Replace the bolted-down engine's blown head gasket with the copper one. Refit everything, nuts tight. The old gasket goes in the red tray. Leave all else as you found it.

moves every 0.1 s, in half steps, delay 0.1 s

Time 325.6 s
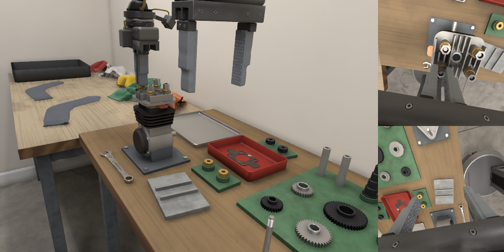C521 R513522341500600500416500446076e509436282 L476538412500600500540500408012e442442456

L498500501500616500500
L498500501500616500500
L498500501500616500500
L498500501500616500500
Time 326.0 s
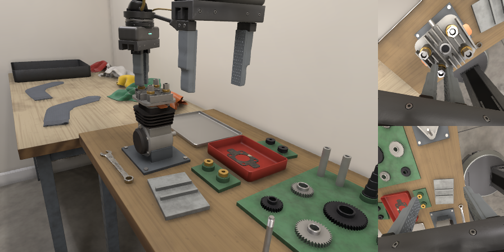C521 R512522341500600500416500446076e509436282 L476538412500600500457500410012e441438453

L499500503500616500500e495476483
L499500503500616500500
L499500503500614500500
L499500503500616500500
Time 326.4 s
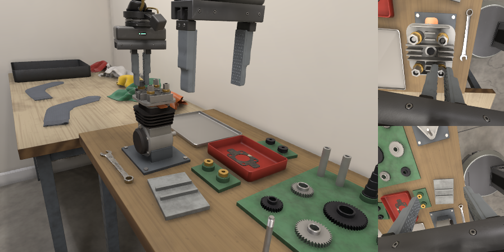C521 R512522341500600500416500446076e509436282 L476538412500600500404500472012e440433450

L499500503500616500500
L499500503500616500500e493478479
L499500503500590500500
L501500502500546500500
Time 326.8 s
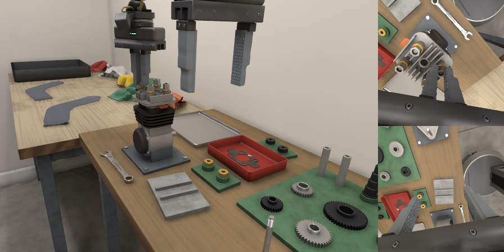C521 R512522341500600500416500446076e509436282 L476538412500600500414500551012e439430447

hold
hold
L498500501500502500513
hold
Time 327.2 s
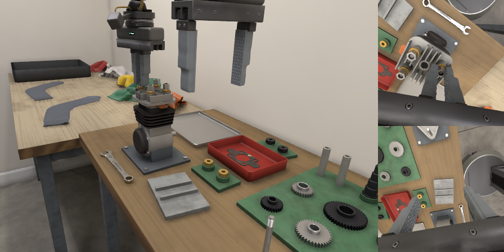C521 R512522341500600500416500446076e509436282 L476538412500600500421500561013e439429445

hold
hold
L500496500
L502480499
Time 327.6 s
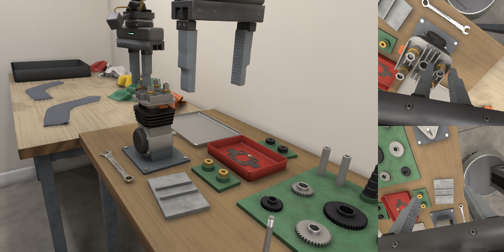C521 R512522341500600500416500446076e509436282 L476538412500600500421500561026e439429446

L506460498
L518446492
L532442489
L534452488
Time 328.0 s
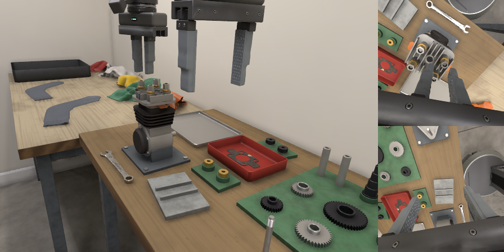C521 R512522341500600500416500446076e509436282 L478529411500600500421500561026e437424444

L530466489
L518484492
hold
hold
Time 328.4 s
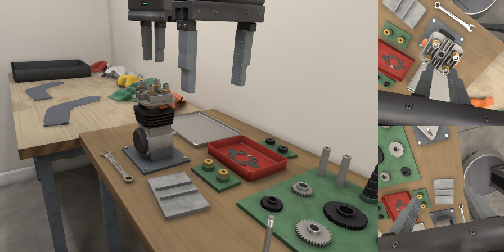C521 R513522341500600500416500446076e509436282 L484523409500600500421500561026e436422440

hold
hold
R480506519500474500460 L481494523500500500540
R459514541500444500500 L461490547500496500540
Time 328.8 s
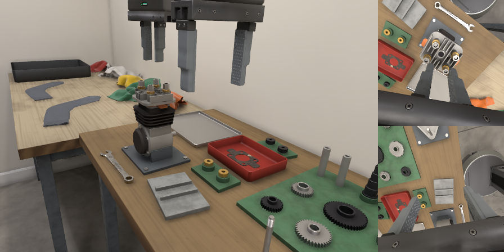C521 R511522342500600500420500441076e509436284 L483523410500600500421500561027e435421442

R439520561500418500500e509490568 L443492570500474500540
R428522572500406500500 L431498583500452500540
R423524576500400500500 L426500588500442500534e444486582
R423526574500398500500 L429500584500442500500e438488578
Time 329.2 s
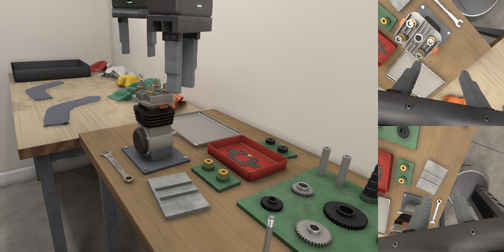C521 R497527356500600500473500404036e511435301 L469522426500600500407500536082e425418458

R424526571500396500500 L428498582500440500500e435504588
R424526571500398500500 L428500582500440500500e433518593
R423526576501398502500 L428500587501440502500e428520587
R422526577501396502500 L426500588501440502500e422528587
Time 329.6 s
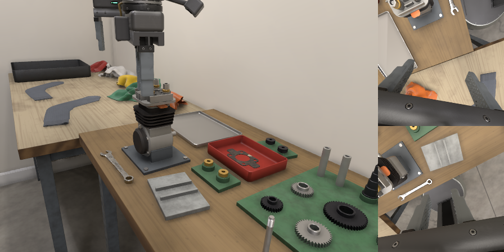C521 R483532369500600500538499408036e510435319 L456522442501600500400501498090e414419472

R423526576500396500500 L428500587501440502500e416532583
R424526573500398500500 L430500582500442500500e413540578
R424528573501398502500 L442500568501452502500e425534560
R426530572503396501500 L456500551501464502500e444520537
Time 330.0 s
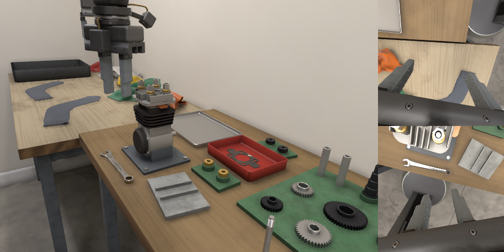C521 R466538385500600499591499459036e503438343 L441522459500600500410500457090e396426490

R433542567502396499500 L477500527503480501500
R441556562500400500500
R455574554501410502500
R471588545503426501500e467562562
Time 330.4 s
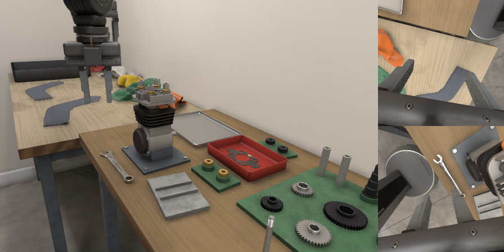C521 R452548400500600499595500532036e492444364 L436522465500600500416500446090e388429495

R489600531502456499500
R502600521500484500500
R507586512e510590513
R510564504e522588495
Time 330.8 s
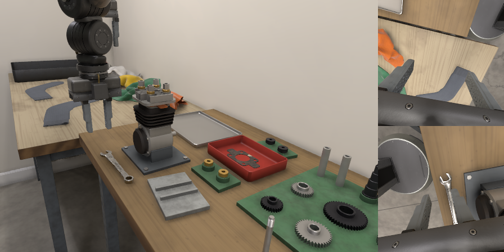C521 R450569406500600499582501557036e487460375 L436522465500600501416500446090e388428495

R508536499
hold
R500498500
hold
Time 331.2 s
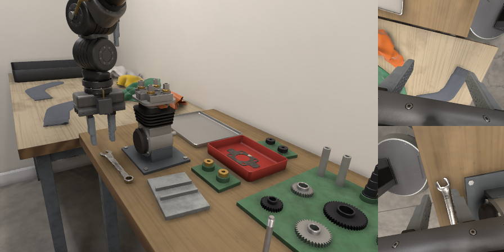C521 R451575406500600500582500557036e490472374 L436522464500600501416500446090e388429494

hold
hold
R516510480502500499496
R530522463
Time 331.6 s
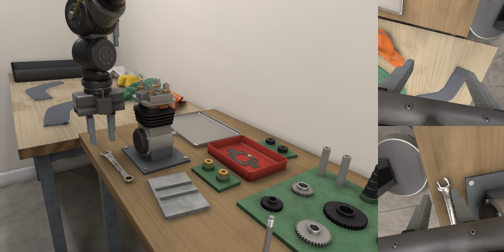C521 R451575406500600500582500557036e490472374 L436522464500600501416500446090e388429494

R534532457
R528540464500502500500
R517536480
R506528493
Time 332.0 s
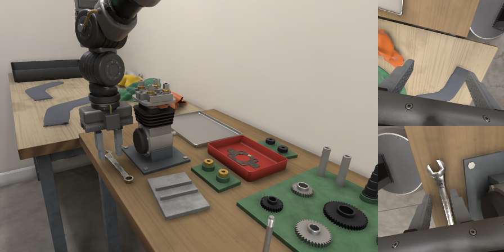C521 R458583398500600500583499556032e496476368 L436522464500600501416500446090e388429494

R500514500
hold
hold
hold
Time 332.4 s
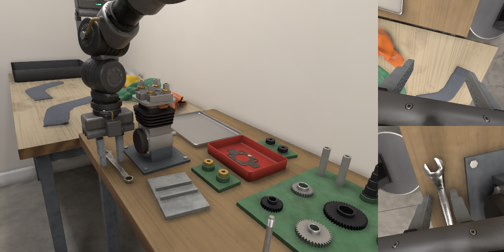C521 R458585398501600500583499556032e496479368 L436522465500600501416500446090e388429494

R500500500500500500468
hold
hold
hold
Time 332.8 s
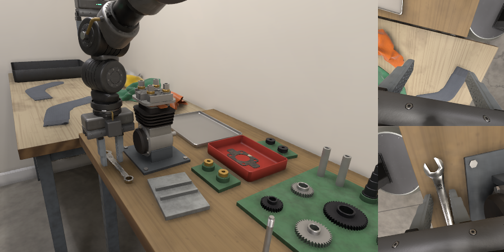C521 R458585398501600500583499556022e496479368 L436522464500600501416500446090e388429494

hold
hold
R499490498
R497472499
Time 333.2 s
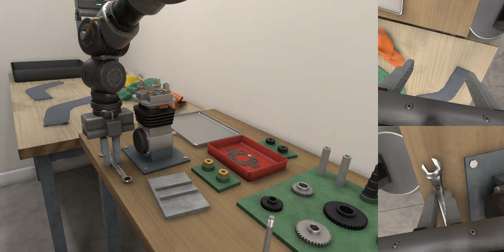C521 R458585398501600500583499556014e496479368 L436522464500600501416500446090e388429494

R497444497
R494416496
R493400494
R491392495
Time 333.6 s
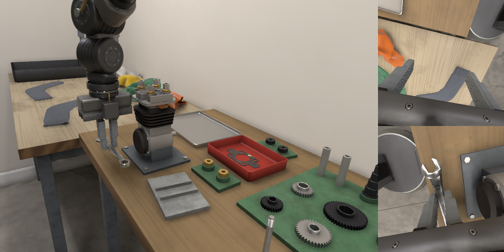C521 R457572398501600501583499556014e497470367 L436522464500600501416500446090e388429494

R493392494498496501500e496406480
R496390495498488501500e494402474
R504394498500478500500e496408465
R517396499500470500500e497416456
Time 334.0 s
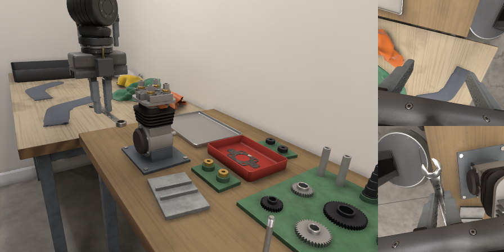C521 R456548397500600500579499561014e496451362 L436522464500600500416500446090e388428495

R540402503498464501500e502426447 L500498500
R564418508498464501500e508442442
R583440513500464500500e512460447
R598464515500466500500e513478458
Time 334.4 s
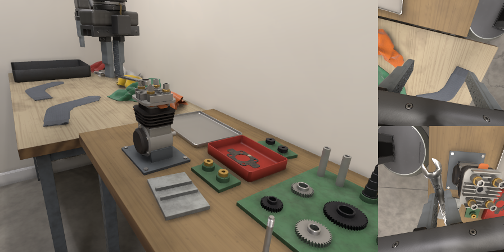C521 R466529398500600500562500579014e496435352 L436522464500600501416500446090e388428495

R605480518500464500500e513490469
R608492520500464500500e511500480
R608498520500464500500e507502491
R607500518501464497500
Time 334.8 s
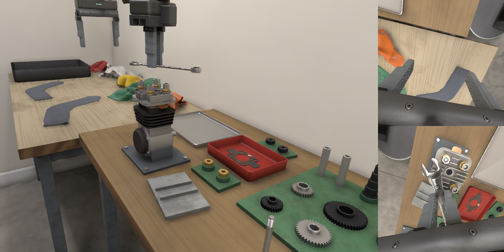C521 R488525402499600500539500592014e499432345 L436522465500600501416500446090e388428495

R601512518501464497500
R591534516501466497500
R563554510499474498500
R530562505
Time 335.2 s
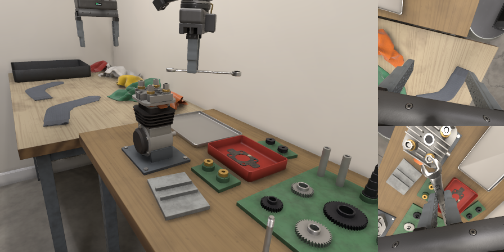C521 R508530405499600500515500599014e500436346 L436522464500600501416500446090e388428495

R501550502
R484524498
R479504496
R479498496
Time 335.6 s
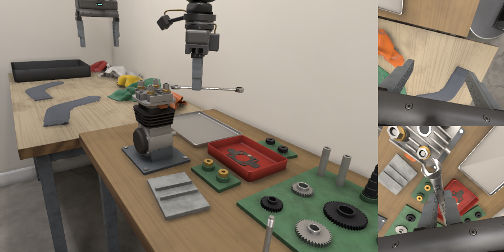C521 R509538406500600500512500599014e502442349 L436522465500600501416500446090e388428495

R481498497
R479500496501498502500
R486498497
hold
